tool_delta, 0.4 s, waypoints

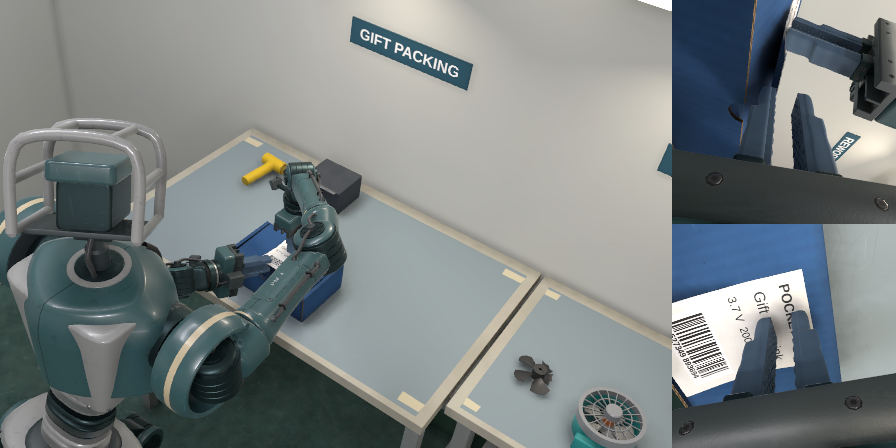R 10 1224 1343, -1 100 1, 60 0 80, 14. L -56 1212 1263, 83 19 53, 12 -98 17, 14. Base. Camera 1312, 6 65 76, 100 -9 0

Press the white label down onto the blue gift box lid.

R500497500501500500501 L536528472500500500526 B500500500
